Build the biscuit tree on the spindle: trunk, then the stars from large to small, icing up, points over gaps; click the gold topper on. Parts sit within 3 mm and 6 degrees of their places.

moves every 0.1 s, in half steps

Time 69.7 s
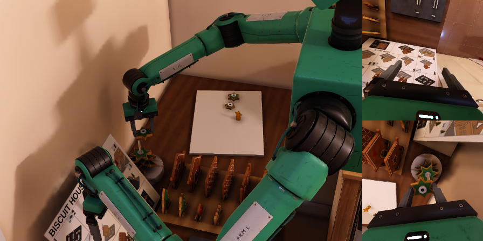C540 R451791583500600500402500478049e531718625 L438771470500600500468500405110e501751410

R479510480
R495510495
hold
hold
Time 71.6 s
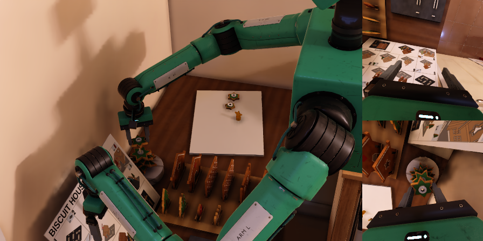C540 R448798581500600500402500478049e529721621 L438771470500600500468500405110e501751410

R502550500
R502550500
R502536500
R502520500500500500514
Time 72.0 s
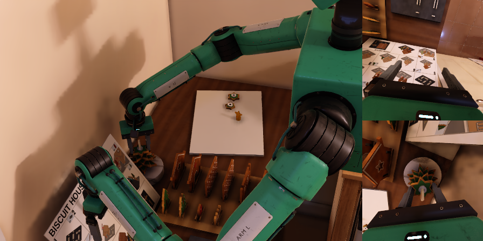C540 R448808581500600500402500478049e529725617 L438771470500600500468500405110e501751410

R502508500
hold
hold
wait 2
R503486505
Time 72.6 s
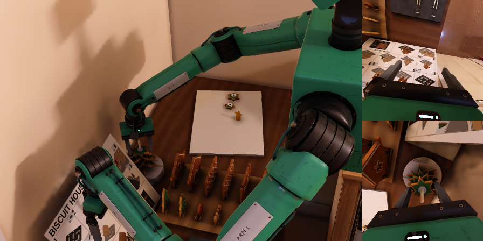C540 R448809580501600500402501478063e529726617 L438771470500600500468500405110e501751410

R502474513
R500468543
R505474572500502500500
R530488589500504500500
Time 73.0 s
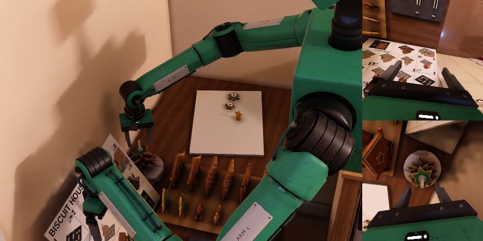C540 R448804586500600500402500478063e531722622 L438771469500600500468500405110e501751410

R558502589498506500500
R577510586498506500500
R582512583500508502500
R582514581500508500500
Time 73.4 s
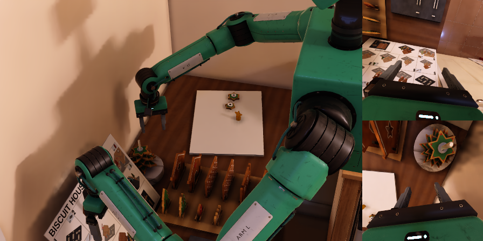C540 R459804604500600500402500482063e545722637 L438771470500600500468500405110e501751410

R582514581500508500500
R581514579500506500500
R581516579500506498500
R580514581500508500500
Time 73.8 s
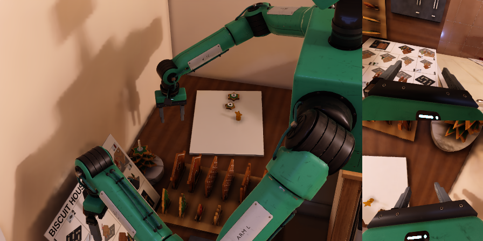C540 R478808623500600500401500488063e561720649 L438771470500600500468500405110e501751410

R582514581500508500500
R580514581500508500500
R581514579500508500500
R581514579500508500500
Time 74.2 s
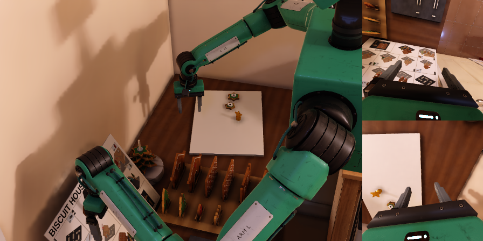C540 R495811640499600500400499494063e578717656 L438771470500600500468500405110e501751410

R580512581500508498500
R578512580500506500500
R581514579500506500497
R583514579500508500497
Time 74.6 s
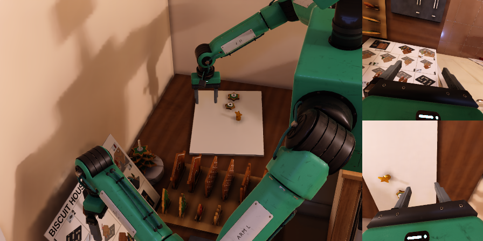C540 R509814655500600500400500498063e592714661 L438771470500600500468500405110e501751410

R581514579500508500500
R580514581500508500500
R579514578500508500500
R576512574500506500500
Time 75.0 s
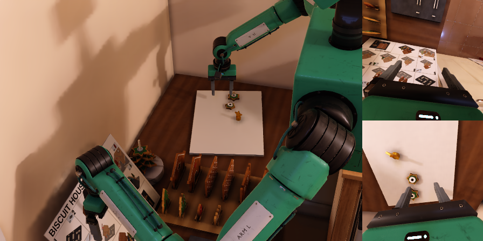C540 R528818675500600500400500505060e603710663 L438770470500600500468500405110e501751410

R567512566500506500500
R548514548
R529514528
R513508509
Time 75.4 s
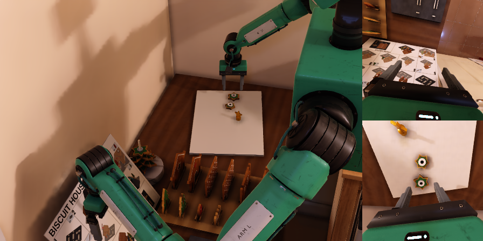C540 R538821685500600500400500507060e608709663 L438770470500600500468500405110e501751410

hold
R500498498
hold
hold
R503506496
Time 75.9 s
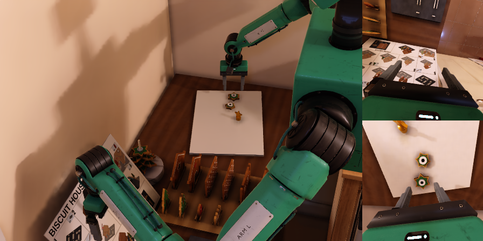C540 R539822686500600500400500507060e608709663 L438770470500600500468500405110e501751410

R503518496500502500500
R503534496
R502540498500502500495
R503534496e479518494
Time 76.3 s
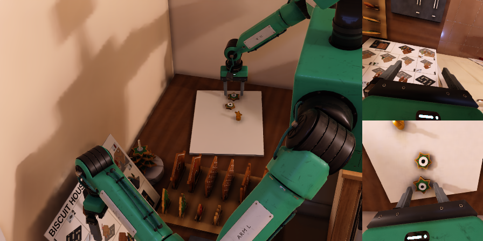C540 R539829686500600499400500509055e605713662 L438771470500600500468500405110e501751410

R502520498502500500494
R500508498502500500495
hold
R502498498
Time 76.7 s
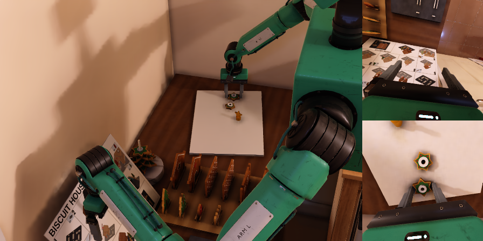C540 R539831686500600500400500509050e604714661 L438771470500600500468500405110e501751410

R502498498500500500494
hold
R500498498500500500494
hold
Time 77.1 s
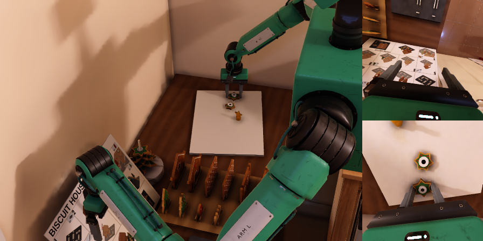C540 R539831686500600500400500509044e604714661 L438770470500600500468500405110e501751410

hold
hold
R500498498500500500494
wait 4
R501498496
hold
R501498496
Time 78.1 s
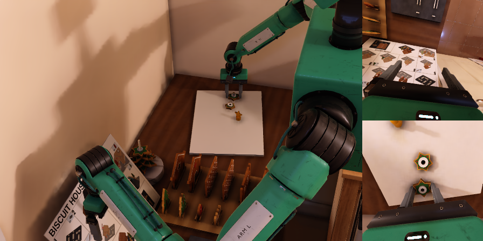C540 R539831685500600500400500509043e603714661 L438770470500600500468500405110e501751410

hold
hold
R500486498
R499470496
R489450484500496500500
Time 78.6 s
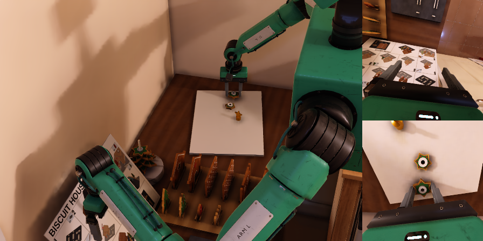C540 R539828685500600500400500508043e604713662 L438771470500600500468500405110e501751410

R472442464500492500500
R452448442500486500500
R439462425500482500500
R430470417500480500500
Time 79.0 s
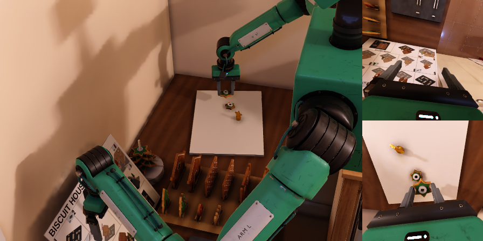C540 R528819673500600500400500498043e604710663 L438770470500600500468500405110e501751410

R430472417500482500500
R432470418500482500500
R434470418500480500500
R432470418500480502500
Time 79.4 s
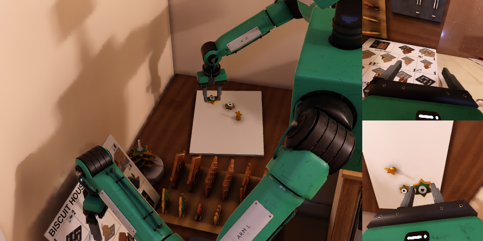C540 R513813656500600500401500484043e595712661 L438770470500600500468500405110e501751410

R432472418500482500500e437512488
R432472418500482500500e436512486
R432472418500480500500e432512483
R432472418500480500500
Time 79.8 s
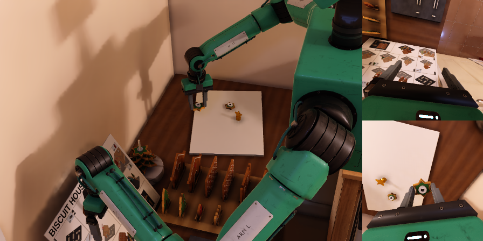C540 R499808639500600500404500470043e583715659 L438771470500600500468500405110e501751410

R432470420500482500500
R432470420500482502500
R432472418500480502500
R432472418500480500500
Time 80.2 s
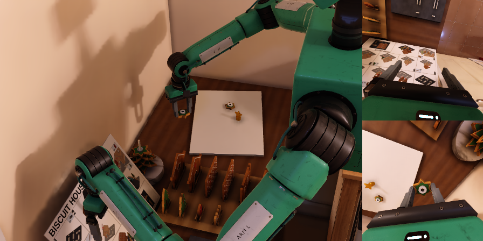C540 R484802622500600500410500457043e568717653 L438771470500600500468500405110e501751410

R432472418500482500500
R432470420500482500500
R434470420500480502500
R434472420502480502500
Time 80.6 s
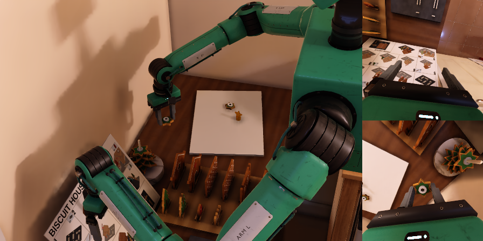C540 R469797605500600500416500445043e553718645 L438771470500600500468500405110e501751410

R434472420502482500500
R432472418500482500500
R432472420500482502500
R437480425500486502500
